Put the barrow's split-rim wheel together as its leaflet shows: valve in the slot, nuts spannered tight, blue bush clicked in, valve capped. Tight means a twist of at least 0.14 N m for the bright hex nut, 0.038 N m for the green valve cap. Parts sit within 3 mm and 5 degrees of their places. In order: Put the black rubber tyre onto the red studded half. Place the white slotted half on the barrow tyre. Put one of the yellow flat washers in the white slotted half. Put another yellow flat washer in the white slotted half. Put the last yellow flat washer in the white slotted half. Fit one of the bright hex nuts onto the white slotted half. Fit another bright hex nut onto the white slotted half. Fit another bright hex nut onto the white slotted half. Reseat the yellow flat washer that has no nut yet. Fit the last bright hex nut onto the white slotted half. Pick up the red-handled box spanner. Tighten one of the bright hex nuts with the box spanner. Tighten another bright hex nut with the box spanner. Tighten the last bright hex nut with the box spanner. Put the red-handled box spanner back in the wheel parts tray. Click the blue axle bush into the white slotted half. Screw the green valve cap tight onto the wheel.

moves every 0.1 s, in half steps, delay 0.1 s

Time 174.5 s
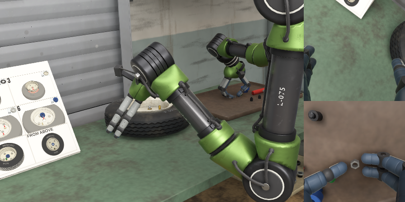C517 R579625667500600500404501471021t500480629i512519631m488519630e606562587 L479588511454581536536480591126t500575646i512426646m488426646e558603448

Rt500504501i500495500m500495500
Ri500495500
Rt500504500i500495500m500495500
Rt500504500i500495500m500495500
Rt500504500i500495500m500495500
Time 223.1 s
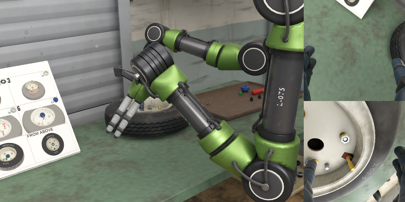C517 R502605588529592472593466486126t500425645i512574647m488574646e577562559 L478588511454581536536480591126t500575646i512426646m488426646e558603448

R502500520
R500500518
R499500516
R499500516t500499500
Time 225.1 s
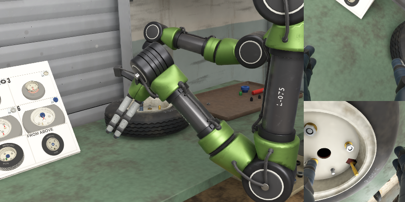C517 R502605593529591472593466486126t500425646i512574647m488574646e576557562 L478588511454581536536480591126t500575646i512426646m488426646e558603448

R501502506
R500500510
R500500512
R500500512t500499500
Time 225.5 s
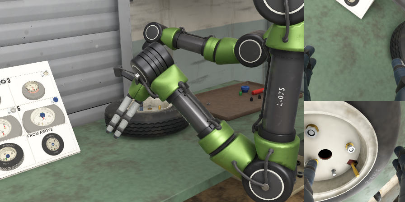C517 R501605594529592472593466486126t500426646i512574647m488574646e575556562 L478588511454581536536480591126t500575646i512426646m488426646e558603448

R500500510
R502500508
R501498504
R502488502
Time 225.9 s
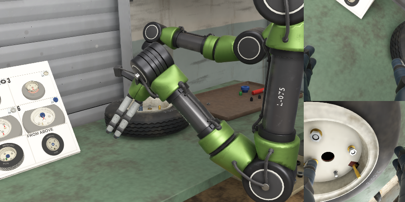C517 R501605596529592472593466486126t500425646i512574647m488574646e575554563 L479588511454581536536480591126t500575646i512426646m488426646e558603448

R502474500t500500499
R504454499
R504438497502500502500
R506434499513492505500
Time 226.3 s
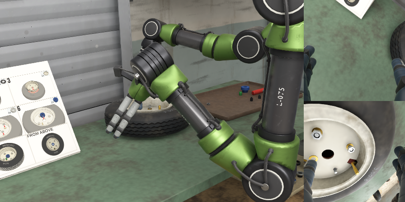C517 R501601596529591472593466486126t500425645i512574647m488574646e574553564 L478588511454581536536480591126t500575646i512426646m488426646e558603448

R508438498524484509500
R508446500535476511500t500500501
R508450500539474510500
R506464501530480508500
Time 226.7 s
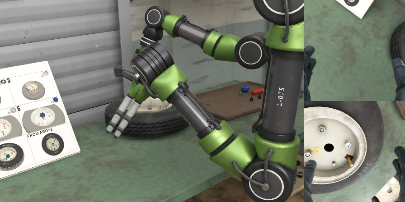C517 R501592597526596487596472490126t500425645i512574647m488574646e575557561 L478588511454581536536480591126t500575646i512426646m488426646e558603448

hold
hold
hold
hold
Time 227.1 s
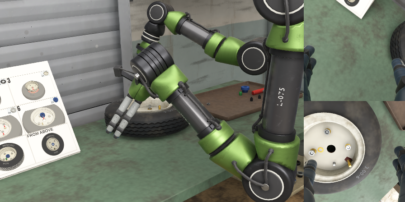C517 R502588597524597499597476494126t500425646i512574647m488574646e576561558 L478588511454581536536480591126t500575646i512426646m488426646e558603448

hold
hold
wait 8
R505492495492468502500t500508500i500491500m500491500
R509486492484434503500t500512500i500488500m500488500
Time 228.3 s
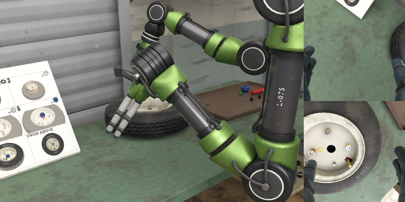C517 R502588597524597499597476495126t500425646i512574647m488574646e576561558 L478588511454581536536480591126t500575646i512426646m488426646e558603448

R510480490479408506500m500488500
R510478488477398507500t500509499i500490499m500489500
R508478488477396509500t500510500i500489500m500488500
R503476487482396512500t500511500i500489500m500488500
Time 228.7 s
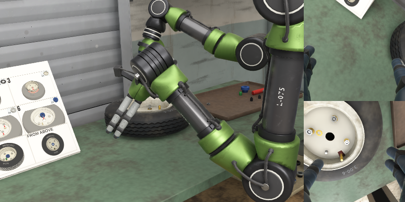C517 R503586595522597500588480542104t500438646i512560647m488559647e576558561 L478588511454581536536480591126t500575646i512426646m488426646e558603448

R501478487496404527500t500511500i500488500m500489500
R500480488511412543500t500510499i500489498m500488496
R501486487526420556500t500510496i500489494m500488492
R500488490537424562500t500511492i500488489m500487487
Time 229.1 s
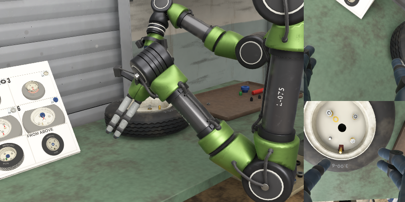C517 R502583594505600507557491582077t500451646i512546646m488544645e576557562 L478589511454581536536480591126t500575646i512426646m488426646e558603448

R498494490547426560500t500513486i500487486m500488487
R494496491553426556500t500513487i500488489m500489491
R490500492559426549500t500511491i500489494m500490496
R489502494566428541500t500511496i500490498m500491499
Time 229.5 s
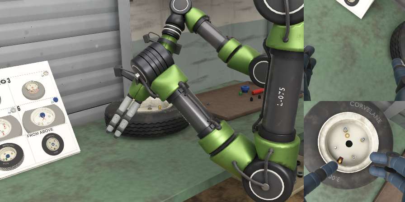C517 R500582593466590526523481595046t500467632i512530632m488529631e585571557 L479588511454581536536480591126t500575646i512426646m488426646e558603448

R487504497572428532500t500509498i500494499m500494499
R487506499576430523500t500506499i500494499m500495499
R486508501578430510500t500505500i500495500m500496500
R484510501579430496500t500502499i500498499m500498499
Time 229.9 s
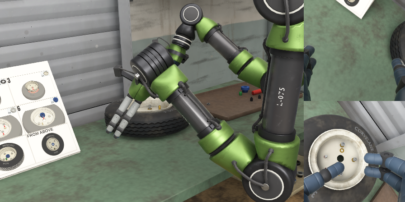C517 R497582593439569538493447584028t500476629i512522631m488522630e592581551 L479588511454581536536480591126t500575646i512426646m488426646e558603448

R482512502580430481500t500509496i500494498m500493498
R482514502578432472500t500502499i500498499m500498499
R482514502576434464500t500507497i500494498m500495498
R482514502575434458500t500498502i500501501m500502501
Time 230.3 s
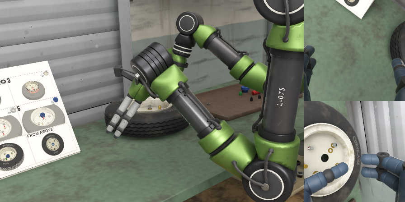C517 R494584594429558540461420546018t500482627i512518629m488517629e593583547 L478588511454581536536480591126t500575646i512426646m488426646e558603448

R482512502569434451500t500498502
R484512503561434442500m500503502
R485510505552434434500
R485510505540434428500
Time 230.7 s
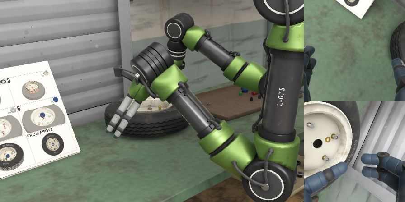C517 R491587594431562536432427496021t500481629i512518630m488519630e589580544 L478588511454581536536480591126t500575646i512426646m488426646e558603448

R485508505529434422500
R487508505518434419500
R487508505510432418500
R487508507501430418500
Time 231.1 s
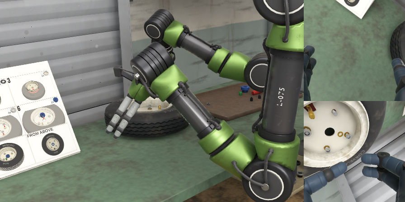C517 R488589595450583525417463458021t500480629i512518630m488519631e578570545 L478588511454581536536480591126t500575646i512426646m488426646e558603448

R487508507494426422500
R487508507489422429500
R489510506489416439500
R491512506490410451500
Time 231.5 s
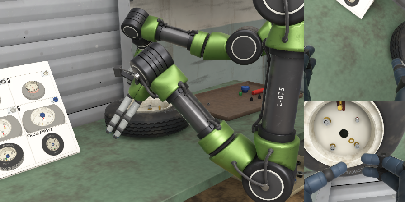C517 R486591596483598509433495426021t500480629i512518630m488519631e566551548 L478588511454581536536480591126t500575646i512426646m488426646e558603448

R491516504493402465500
R491518504496400478500
R493526506498404490500
R495534505500414498500
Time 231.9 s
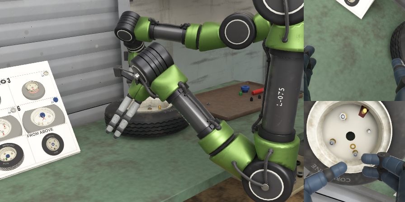C517 R484594597500600500479500402021t500480629i512518630m488519631e561540550 L478588511454581536536480591126t500575646i512426646m488426646e558603448

R499546504500440502500
R500552502
R502540502
hold
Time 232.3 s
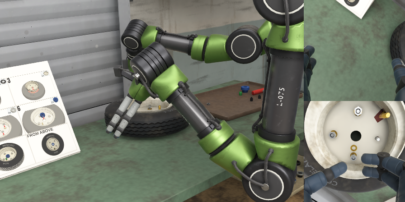C517 R483601597501600500511500401021t500480629i512518630m488519631e566550549 L479588511454581536536480591126t500575646i512426646m488426646e558603448

hold
hold
hold
R506514499500494500500
R508530500500488500500
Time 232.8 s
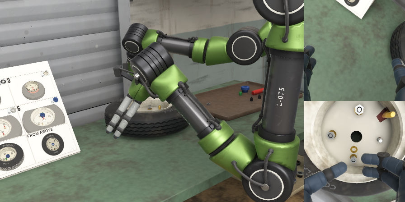C517 R483603597500600500512500401021t500480629i512518630m488519631e566551549 L478588511454581536536480591126t500575646i512426646m488426646e558603448

R510542500500484500500
R510546500500484502500
R510546500500488502500
R508544498
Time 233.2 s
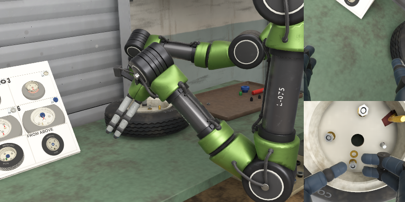C517 R484609597500600500519500402021t500480629i512518630m488519631e568555549 L478588511454581536536480591126t500575646i512426646m488426646e558603448

R504534499
R504526499
R504514499
R504506499
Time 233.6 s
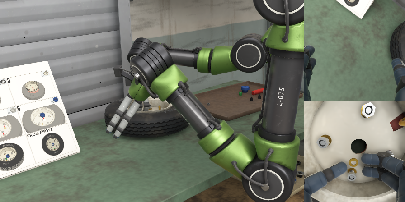C517 R484615597500600500522500402021t500480629i512518630m488519631e569557549 L478588511454581536536480591126t500575646i512426646m488426646e558603448

hold
Rt500499501
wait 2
Rt500504501i500496501m500495500
R504504497
R504504497498500498500i500495500m500495500
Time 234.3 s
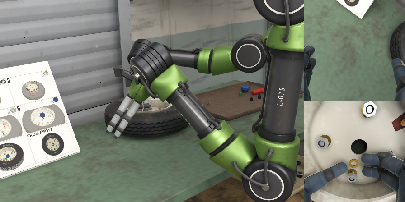C517 R484615597500600501522501402020t500481629i512518630m488518631e569557549 L478588511454581536536480591126t500575646i512426646m488426646e558603448

Rt500504501i500495500m500495500
Rt500504501i500495500m500495500
R505504497t500504501i500495500m500495500
Rt500504501i500495500m500495500
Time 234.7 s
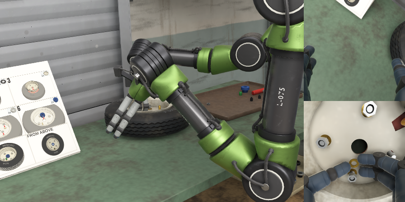C517 R484615597500600500522500402009t500486629i512512631m488512631e569556549 L478588511454581536536480591126t500575646i512426646m488426646e558603448

Rt500504501i500495500m500495500
Rt500504501i500495500m500495500
Rt500500499i500499499m500499499
Rt500500499i500499498
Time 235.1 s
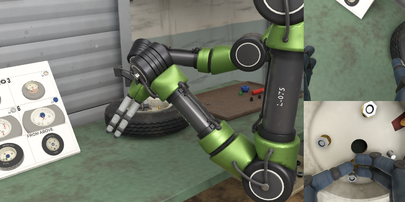C517 R484615597500600500522500402001t500490630i512509632m488508632e569556549 L478588511454581536536480591126t500575646i512426646m488426646e558603448

hold
hold
R505502495
hold
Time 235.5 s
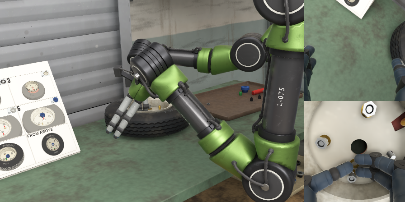C517 R484616597500600500522500402002t500490628i512509631m488508631e569556549 L478588511454581536536480591126t500575646i512426646m488426646e558603448

hold
hold
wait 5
R504498499
R504490499
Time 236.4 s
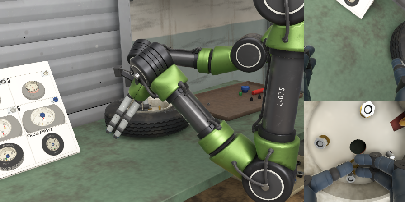C517 R484616597500600500522500402002t500489628i512509631m488508631e569556549 L478588511454581536536480591126t500575646i512426646m488426646e558603448

R507478496500514500500
R513466493498538502500
R518458490496568503500
R524456489495596503500
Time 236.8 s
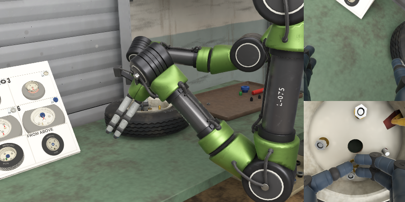C517 R485613596500600499511499401002t500489629i512508630m488508630e569556549 L478588511454581536536480591126t500575646i512426646m488426646e558603448

R528454486493612504500
R530456486493622506500
R528460486495612513500
R526466488497592525500
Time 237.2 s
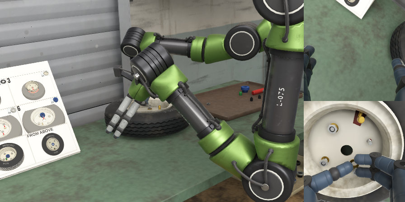C517 R488606594495600497453495412002t500489629i512508630m488508630e565548550 L478588511454581536536480591126t500575646i512426646m488426646e558603448

R525474491501572535500
R522478489504558540500
R522480487505556554500
R521480485505558571500
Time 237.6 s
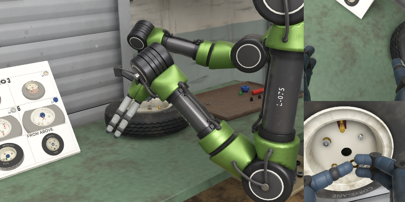C517 R491602593476597503424483438002t500489629i512508630m488508630e569557549 L479588511454581536536480591126t500575646i512426646m488426646e558603448

R525478484497566582500
R529474484486570591500
R531468481469574586500
R530466479451576578500
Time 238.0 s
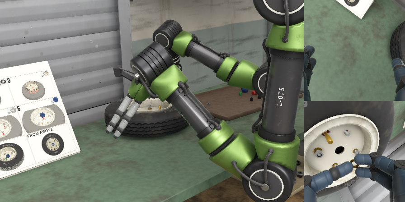C517 R493598591440578517422447467002t500489629i512508630m488508630e584576545 L478588511454581536536480591126t500575646i512426646m488426646e558603448

R528462478433574571500
R526464478423568571500
R523468475414564559500
R519476472404560538500
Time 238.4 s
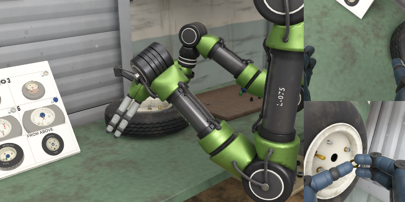C517 R497592587420556523447417520002t500489629i512508630m488508630e598587543 L478588511454581536536480591126t500575646i512426646m488426646e558603448

R511488473397558513500
R500508480394558489500
R492520489395558469500
R487526497401560455500
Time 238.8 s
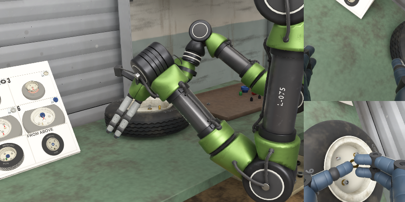C517 R498591583423561518470441575002t500489629i512508630m488508630e601588546 L479588511454581536536480591126t500575646i512426646m488426646e558603448

R488528500407564444500
R488528500413568436500
R488526502421572433500
R489526504428576431500
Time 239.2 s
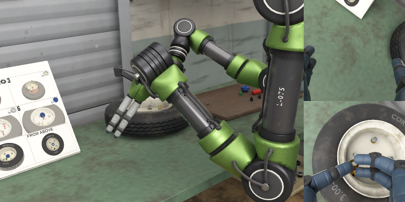C517 R496597583450586502492493599002t500489629i512508630m488508630e592579554 L478588511454581536536480591126t500575646i512426646m488426646e558603448

R489530504437584435500
R489534504445594444500
R488540502456598456500
R490544502467596468500
